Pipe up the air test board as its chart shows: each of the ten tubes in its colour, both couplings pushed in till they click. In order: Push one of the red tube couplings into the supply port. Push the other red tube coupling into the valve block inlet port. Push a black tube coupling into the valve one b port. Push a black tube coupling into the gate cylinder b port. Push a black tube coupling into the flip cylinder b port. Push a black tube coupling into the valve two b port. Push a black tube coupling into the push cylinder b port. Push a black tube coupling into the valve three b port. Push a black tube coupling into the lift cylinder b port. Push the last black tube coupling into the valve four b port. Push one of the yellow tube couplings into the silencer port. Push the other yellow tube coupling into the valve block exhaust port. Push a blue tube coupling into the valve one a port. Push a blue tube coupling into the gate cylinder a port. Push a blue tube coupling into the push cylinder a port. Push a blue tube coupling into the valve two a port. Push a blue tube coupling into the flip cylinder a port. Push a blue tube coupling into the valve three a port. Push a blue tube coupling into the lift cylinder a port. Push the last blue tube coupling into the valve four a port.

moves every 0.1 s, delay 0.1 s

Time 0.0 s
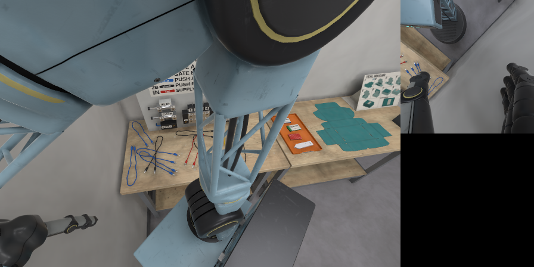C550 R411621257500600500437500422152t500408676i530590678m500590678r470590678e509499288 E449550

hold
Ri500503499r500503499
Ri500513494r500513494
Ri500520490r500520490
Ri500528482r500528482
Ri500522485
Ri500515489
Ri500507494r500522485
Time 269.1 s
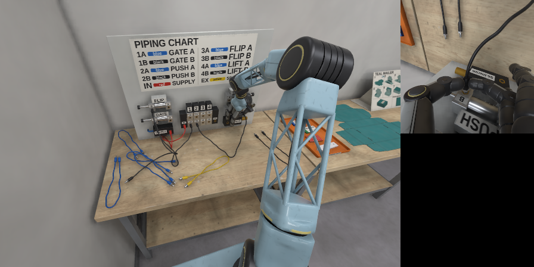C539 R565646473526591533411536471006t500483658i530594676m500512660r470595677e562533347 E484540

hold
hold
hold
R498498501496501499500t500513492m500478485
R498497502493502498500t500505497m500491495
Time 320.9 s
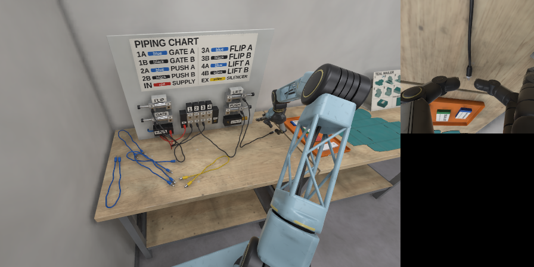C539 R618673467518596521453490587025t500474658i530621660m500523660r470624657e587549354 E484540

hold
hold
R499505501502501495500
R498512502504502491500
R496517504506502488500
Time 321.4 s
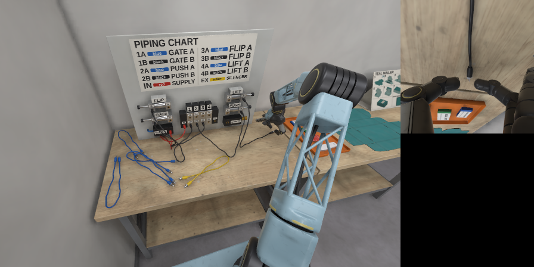C539 R618675468524594523453491588025t500474658i530621660m500523660r470624657e582549356 E484540

R498518504506502488500
R498514503504501492500
R498509502
R500506501
R500505501
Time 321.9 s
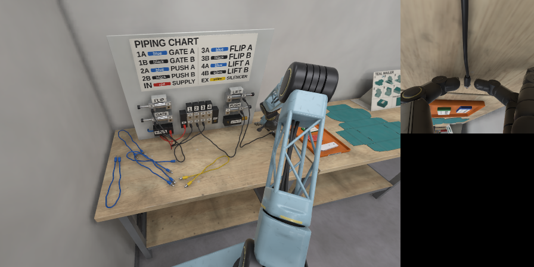C539 R617682470535589528454491588025t500474658i530621660m500523660r470624657e572550361 E484540

hold
hold
hold
R499500500t500504500i500504497m500497500
R499501500t500506500m500495500
hold
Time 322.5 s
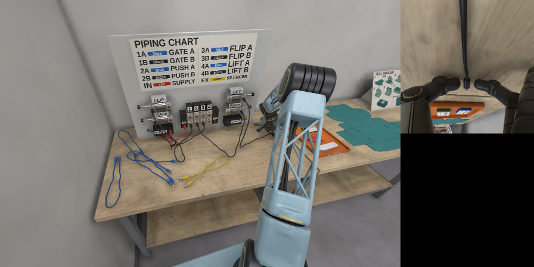C539 R617682470535589528454491588021t500477658i530623658m500521660r470624657e572550361 E484540

Rt500504500m500495500
Rt500503500m500495500
Rt500503500m500495500
Rt500503500m500495500
Rt500504500m500495500
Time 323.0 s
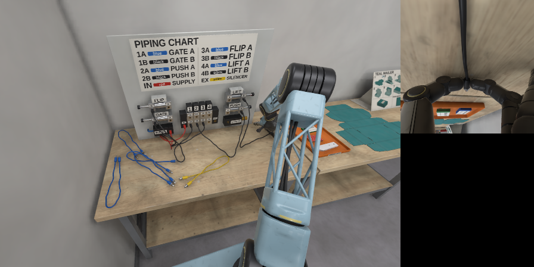C539 R617683470535589528454491588009t500482658i530625657m500514660r470624657e572550361 E484540

Rt500500499m500499499
Rt500502498i500498502m500495497r500498502
Rt500503498i500496504m500494497r500496504
R501501500r500495505
R500502500r500495504
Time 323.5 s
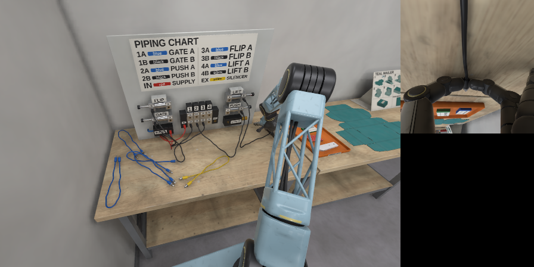C539 R617683470535589528454491588007t500482658i530622660m500513660r470622660e572550361 E484540

Rt500504498m500494497r500498501
R500502500i500498501m500493497
R500503500t500505498r500496502
Ri500498502m500492496r500495504
Ri500494504m500491496
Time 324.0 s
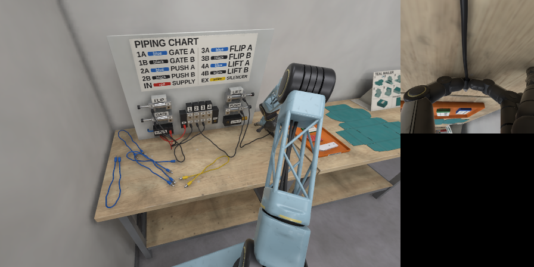C539 R617683470535589528454491588007t500483658i530619661m500513660r470616664e572550362 E484540

Rt500506497i500493505m500490495r500497503
Ri500495503r500497502
Rt500507496i500494504m500489494r500497502
R500502499
R500501499t500508496m500487494r500498501
R501496498
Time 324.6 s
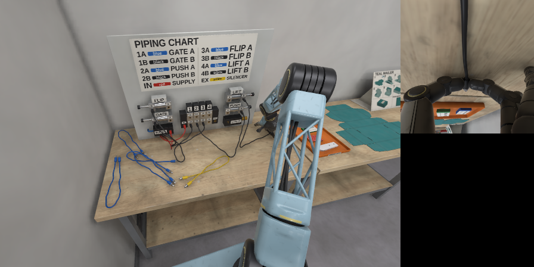C539 R617683470535589528454490588006t500483658i530616664m500513660r470611667e572550361 E484540

R501489497t500509495i500494504m500486492r500497502
R501479495t500510494i500494504m500485491
R500470491500499500500t500511494i500494504m500484490r500496503
R499463486500497501500t500510495i500493504m500486492r500492505
R497459480501494501500i500492505m500485492r500492505e508470466
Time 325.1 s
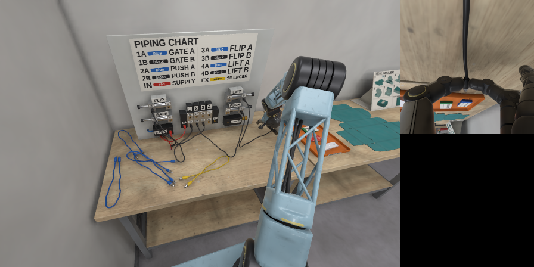C539 R617670465534589529452490587006t500483658i530607670m500512660r470606671e572542353 E484540

R493458474501490502500t500512493i500492504m500482489
R489460467502486502500t500513493i500493504m500481488r500496502
R487462465502484503500t500513492i500495503m500480487e507466447
R486463464502484504500t500514492i500498501m500479487e502469448
R487464465501484504500i500501500m500478486e499472451
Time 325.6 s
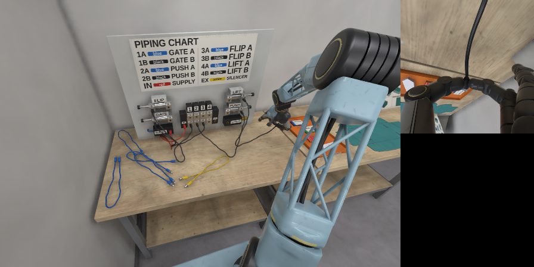C539 R611649449523589540432485572006t500483659i530598675m500512660r470599675e575523327 E484540

R488466467501484504500t500515491i500502499r500501499e498477454
R489468469501485504500m500477485e497481457
R489470470501485504500t500515490m500476484e494483460
R488469470501485504500e491484463
R483471472500485504500t500516490i500499500m500475483r500499501e489487465
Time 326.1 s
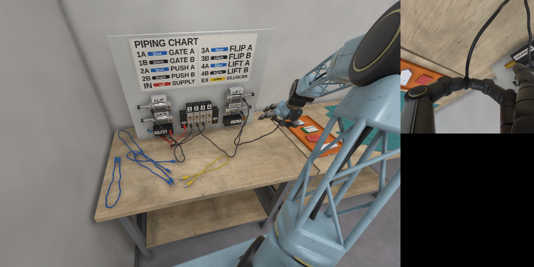C539 R605631431506588547416479549006t500483659i530600674m500513661r470600674e570512304 E484540

R476474474500484505500e489489468
R467479479500484505500t500517489i500498501m500474482r500498501e489491474
R459485485500485504500
R452491491500485504500t500518488i500498501m500473481r500497501
R448495494500485505500
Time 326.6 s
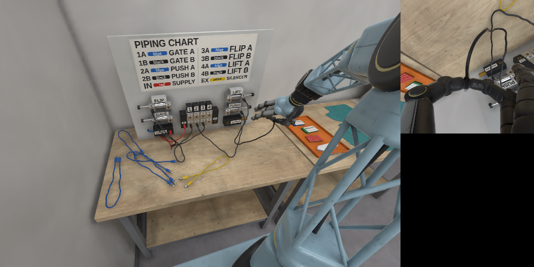C539 R585621421487588546406474524006t500483659i530598675m500513661r470598675e563507291 E484540

R447496495500485505500i500497501m500472480r500498501
R446496495499485504500
R445496495499485504500
R446495496499486504500
R447495495499486504500
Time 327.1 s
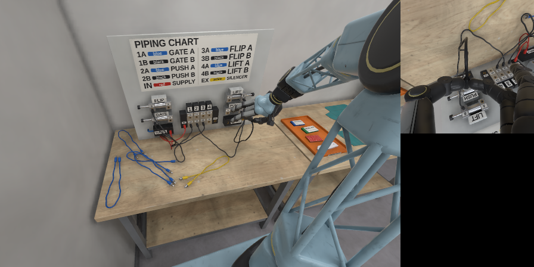C539 R555619418470587540405468499006t500483659i530595676m500513661r470596676e557506289 E484540

R447496495499485504500
R448497497499486504500
R451500499499487504500
R458508503499489503500
R468518508499492502500t500517489i500499501m500474482r500498501e524509524
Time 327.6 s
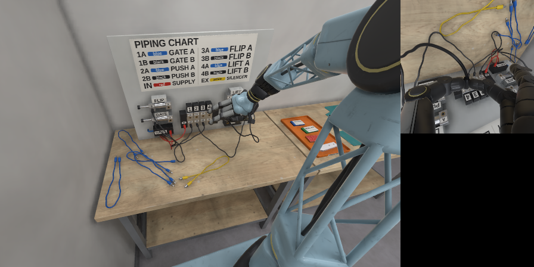C539 R528619417457585529410463476006t500483659i530595676m500512661r470596676e558507294 E484540

R479530514500495502500t500516490m500476484e531514532
R489541519500497501500t500517489m500474483e530518539
R494547520500499501500t500518488m500472480
R496550520
R497546522
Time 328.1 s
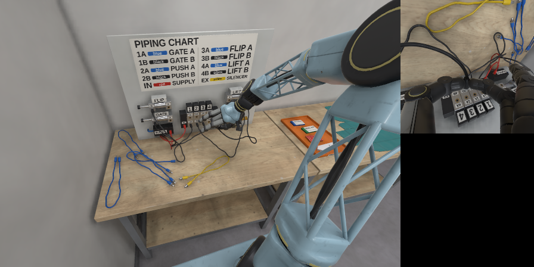C539 R521640426454585526413461472006t500483659i530594677m500512661r470594677e574517315 E484540

R496540527
R495531532
R494522535
R493516535
R493513533
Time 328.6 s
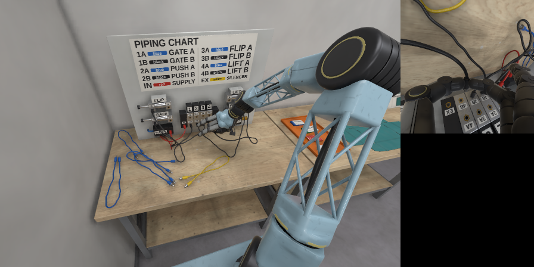C539 R517656443453585526413461472006t500483659i530594677m500512661r470594677e578530336 E484540

R495509528
R496506523
R498504515
R499502509t500517489m500474482
Rt500513492i500497501m500479487r500497501
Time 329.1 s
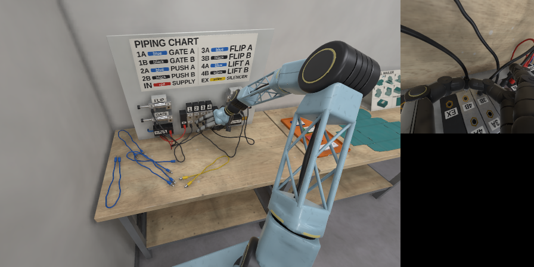C539 R515660454454585526412461472006t500483659i530594677m500512661r470594677e576536345 E484540

Rt500510494i500495502m500484491r500496502
R500500500t500509494i500498501m500486491r500498501
Ri500501500r500501500
Rr500502499
R500499501
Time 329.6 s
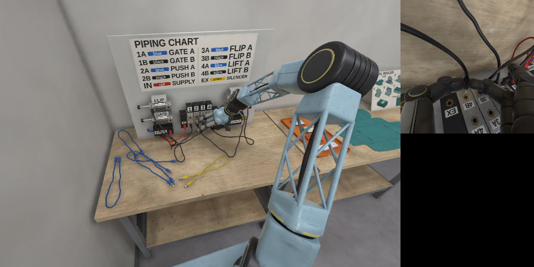C539 R515660454454585527412461472006t500483659i530593677m500512661r470592678e576536345 E484540

R500496504499499499500i500501499r500502499
R500494506498499499500
R500493507498499499500
R500494506498499500500
R499498505499499500500
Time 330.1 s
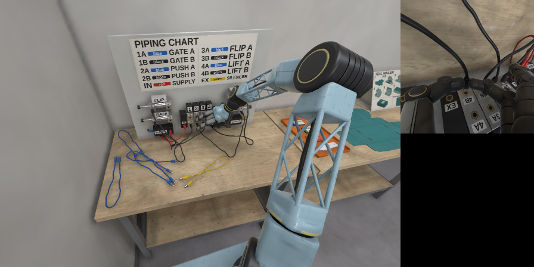C539 R515657457454586524412461471006t500483659i530593677m500513661r470594677e574536347 E484540

R499501503
hold
hold
R499500502
R498501504
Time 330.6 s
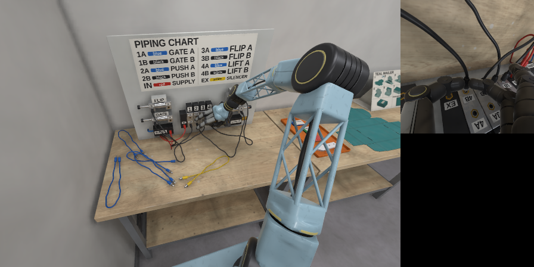C539 R515657458454586523412461471006t500483659i530594676m500513661r470594677e574537348 E484540

R498501504
R498501503500499500500
R499500503
R499500504
R498499504t500511494i500501500m500483490
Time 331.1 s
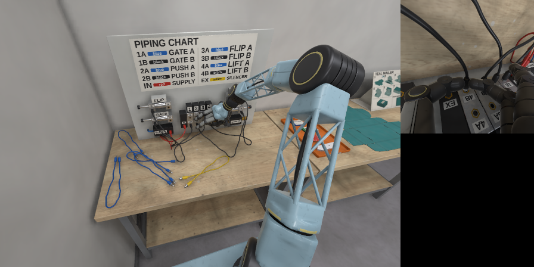C539 R514657460454586522413461470006t500483659i530594676m500513661r470594677e573538349 E484540

R498499505t500512492m500480487
Rt500514491m500478485
R499499504t500516490m500475483
Rt500517489m500473481
Rt500518488m500472479
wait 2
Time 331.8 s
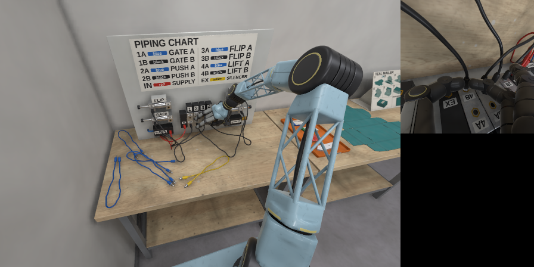C539 R514657461454586522413461469006t500483659i530595676m500513661r470594677e573539350 E484540

Rt500514492m500478486
R499499503501502501500t500505498m500492496
R499500502t500499500m500500501
R499502500501501501500m500501500
R498504497501500501500m500500499
R497506494501499500500m500500499
R497506493t500498500m500502500
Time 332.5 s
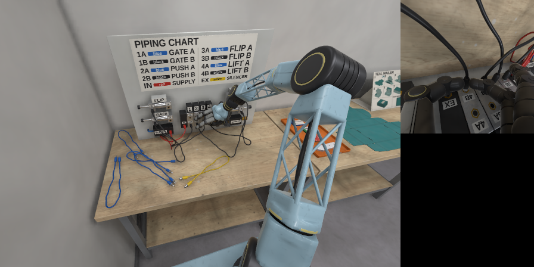C539 R514658460453585524413461468008t500482659i530595676m500513661r470594677e575539349 E484540

R498504496t500494500m500506500
R500501498500500501500t500494500m500506500
Rt500495500m500504500
Rt500504499i500530480m500497499r500531480
R499500500t500508499m500494499
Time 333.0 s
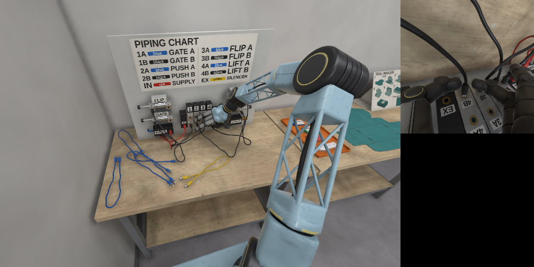C539 R513659458452585524414461468019t500476659i530595676m500519661r470595677e576539349 E484540

Ri500525483
Rt500501500m500495500
R500500500t500498500m500499500
Rt500504497i500497502m500492495r500499501
Rt500511494i500493506m500484490r500495504
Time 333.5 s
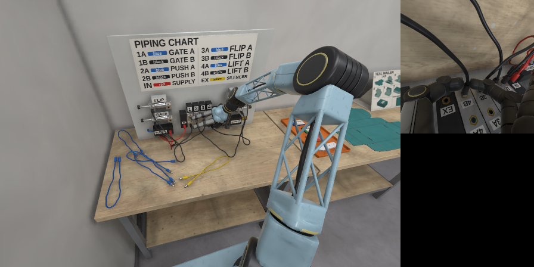C539 R513660458452585524414461468008t500481658i530625657m500513660r470625657e576539349 E484540

Rt500516491i500493506m500477485r500491507
Rt500515492i500492506m500478486r500492507
Rt500515492i500492506m500477486r500492506
Ri500492506m500477485r500492506
Rt500516491i500492505m500476484r500492505
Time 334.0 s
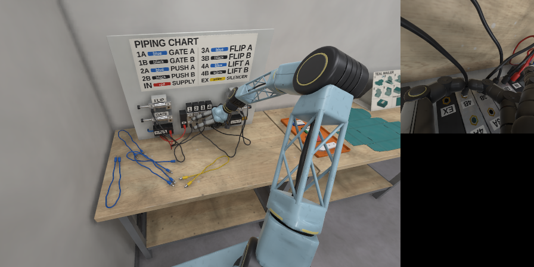C539 R513660458452585524414461468003t500484657i530614666m500510659r470614666e576539349 E484540

Ri500492505m500475484r500492505
Ri500492505r500492505
Ri500492505m500475483r500492505
Rt500517490i500492504
R499499501
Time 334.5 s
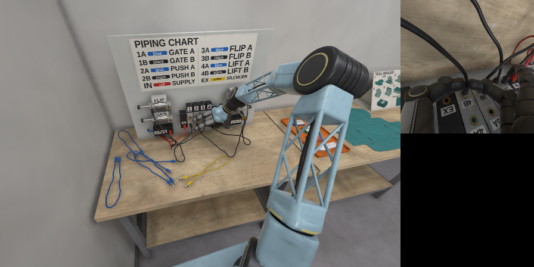C539 R513660458452585524414461468002t500484657i530602673m500510659r470602673e576539349 E484540

R499498502
R499498503i500496501
R498498505
R498498506e494500503
R498498507
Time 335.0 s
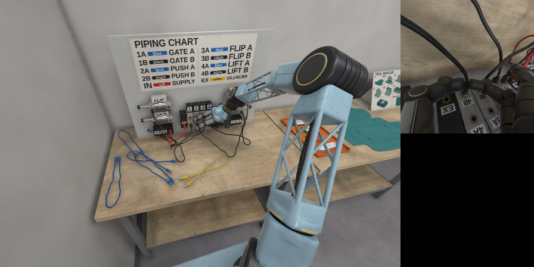C539 R513659459452585524414461468002t500484657i530594676m500511659r470600675e575539349 E484540

R498499508
R498499509
R498499510
R498499509
hold
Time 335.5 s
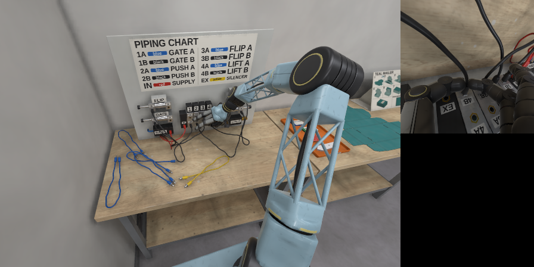C539 R513659461452585524414461468003t500485657i530594676m500511659r470600675e574539350 E484540

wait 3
Rt500514492i500503499m500477486r500502498
R499498505t500509496i500512494m500487493r500511493
R499499504t500499500i500522488m500502499r500519487
R499499502t500492502i500521487m500511501r500516489
R500498499t500488502i500516489m500514500r500515488
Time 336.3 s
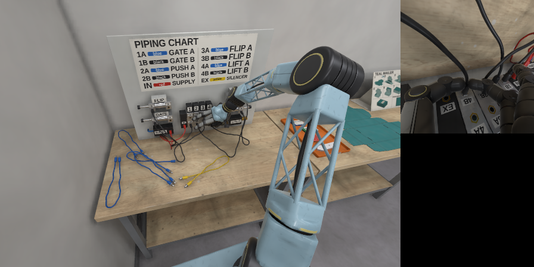C539 R513659460452584525414461468005t500484657i530609668m500513659r470612667e574539350 E484540

R501497496t500488502i500512491m500514501r500510492
R502494491t500493500m500506501
R503489488t500498499m500500501
R503478486t500501499m500498500
R503468485
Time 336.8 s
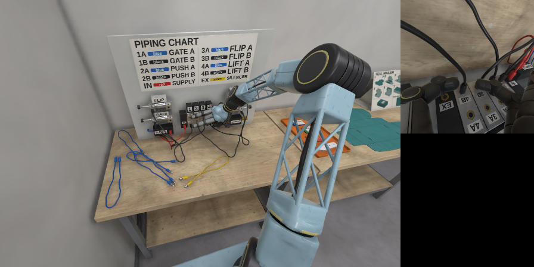C539 R514655456452585524414461468028t500473658i530625657m500525660r470625657e575534344 E484540

R503458486
R503452487
R503449489
R502451490
R501470494e486486484
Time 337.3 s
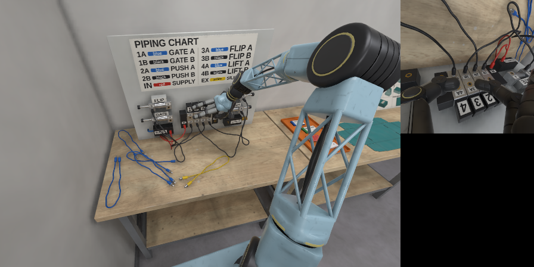C539 R515631449453584525414461468027t500474658i530625657m500524660r470625657e571522328 E484540

R500490498e484493495
Re486497500
Re487497501
Re487496500
R500501500500500499500e487497500
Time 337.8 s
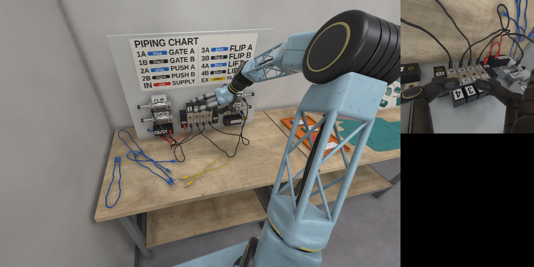C539 R515626448452584524414461467027t500474658i530625657m500524660r470625657e563520327 E484540

Re487498500
Re487497500
Re487497500
Re487498500
R500500500e487499500
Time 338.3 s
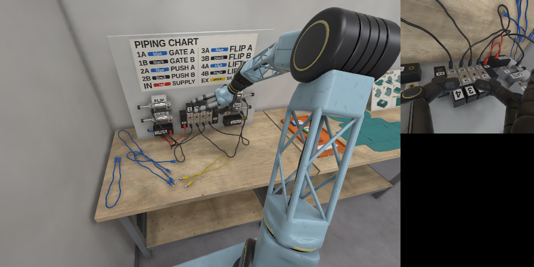C539 R515626448453585524414461467027t500474658i530625657m500524660r470625657e556518327 E484540

Re487498500
Re488498500
Re488499500
Re488499500
Re488499500
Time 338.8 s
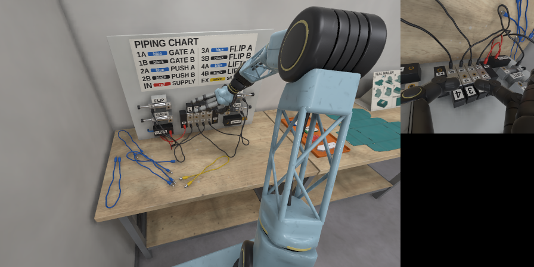C539 R515626448453585524414461467027t500474658i530625657m500524660r470625657e550517327 E484540

Re488499501
Re488499501
Re488500501
Re488500501
R499493496t500497500m500503500e488497495
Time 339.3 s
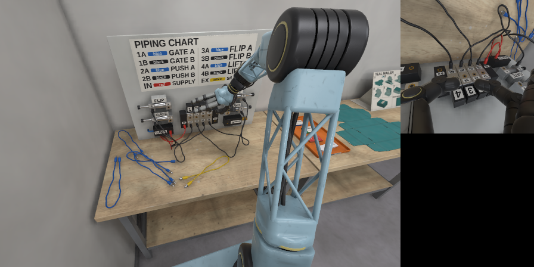C539 R515626448453585524414461467027t500474658i530625657m500524660r470625657e543517327 E484540

R497478487500500498500t500493500m500507500
R493469475500501497500t500490500m500510500
R488471465500501495500t500489505m500511505
R484479459499501493500t500489509m500511509
R480484455499501492500
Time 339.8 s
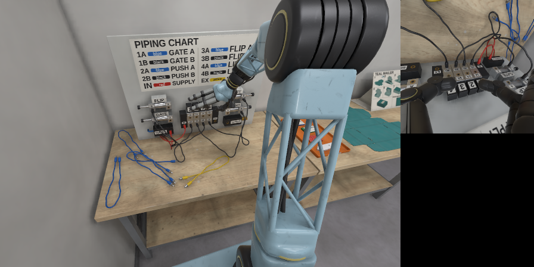C539 R511614436458587525411466468047t500464660i530625657m500535663r470625657e538509309 E484540

R479487452499502492500
R479488451499502492500t500498502
R479487451499501492500t500498501
R479487451499501492500t500500499
R479488451498502492500
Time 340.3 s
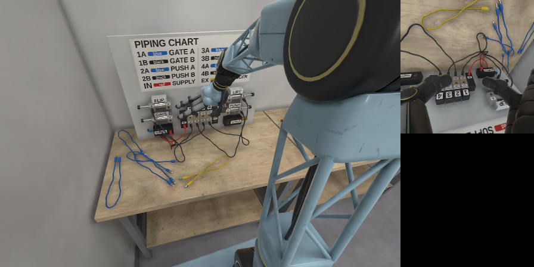C539 R501607410472592526406480471061t500456668i530625657m500541669r470625657e537503282 E484540

R479488452498502491500t500501499
R478488452498502491500
R478487452498502492500
R480488454498502493500
R482490460498502493500
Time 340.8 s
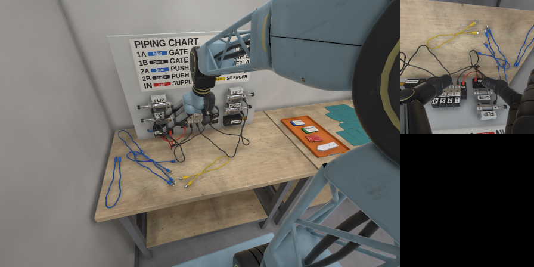C539 R490601383487596526403494476060t500457667i530625657m500541669r470625657e540503260 E484540

R485492468498501494500
R489495478498501496500
R494497487
hold
hold
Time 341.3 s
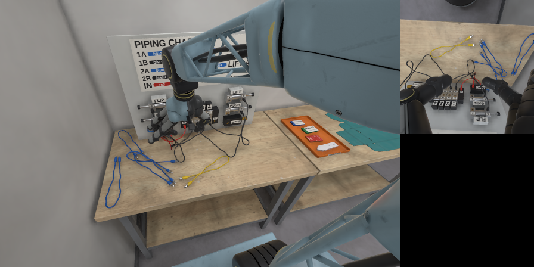C539 R484597370495597525402500478060t500457667i530625657m500541669r470625657e541504254 E484540

hold
hold
R500501500497503499500t500501499m500499499
R500504500495508499500t500504493m500495493
R499509500494517499500t500508491m500492491
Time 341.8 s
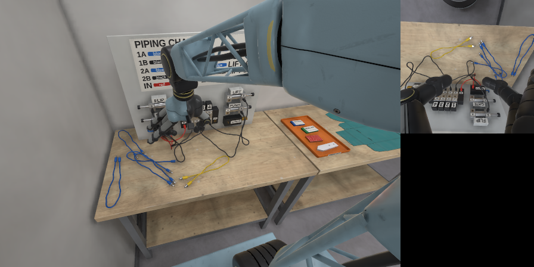C539 R484598370496598521402500481059t500458667i530625657m500540669r470625657e540503257 E484540

R499514498494526500500t500510492m500490493
R499517498495532501500t500508496m500490497
R499519498498535501500t500506498m500494499
R500519497499535501500t500504500m500494499
R500519497500536501500t500503501m500496500
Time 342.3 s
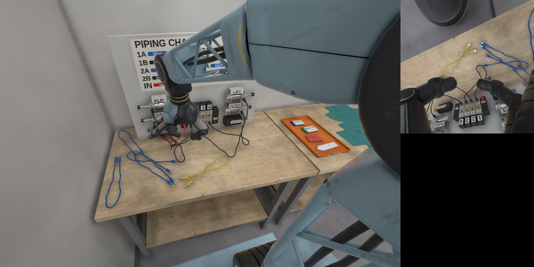C539 R484607369505599513407500536034t500469657i530625657m500527660r470625657e537503266 E484540

R499520498500536500500t500504501
R499519498501536500500t500504500m500499499r500499501
R499519497501535501500t500507498i500497502m500494496r500495504
R500519497501536501500t500501500i500500499m500499500r500499500
R500520498500537500500i500499500m500496500r500499500
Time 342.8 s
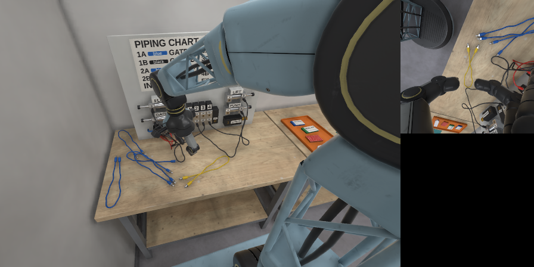C539 R483617367511599508450498587023t500475657i530623659m500522658r470622659e534503274 E484540

R499520498500537500500i500502498m500503502r500503497
R499520497501537500500t500499501m500502501r500502499
R500520497501538500500r500501500
R500521498501539500500r500501500
R500522498501540500500
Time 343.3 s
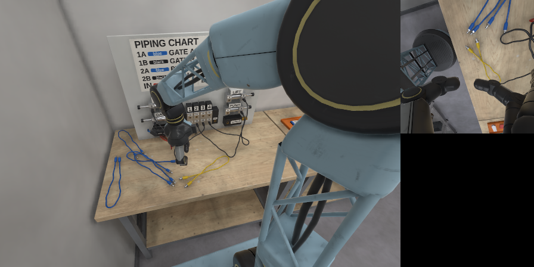C539 R483628366514599499521498598026t500474658i530624657m500523660r470625657e531504284 E484540

R500522497501540500500
R500522497501541500500
R500523497500542499500
R500523497500543499500
R500524498500544499500
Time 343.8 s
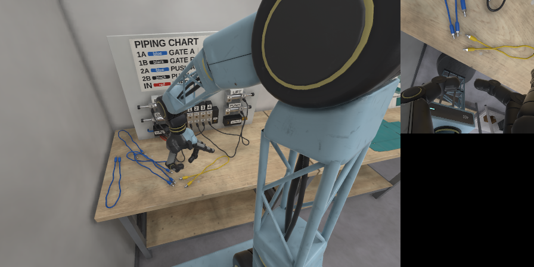C539 R483641364511599490584496554026t500474658i530624657m500523660r470625657e529506294 E484540

R501526497499541499500
R501530497499537500500
R500532498499528500500
R501530499499518500500
R500525499500509500500
